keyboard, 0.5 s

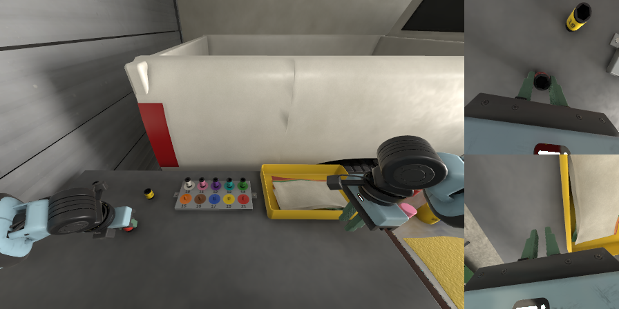R 295 386 192, 0 100 -1, 0 1 100, 15. L -336 490 235, -5 95 31, 99 0 14, 29. Base. Head 0 40. Camera 514, 0 64 77, 100 0 0

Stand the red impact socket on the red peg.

L> r11 x8
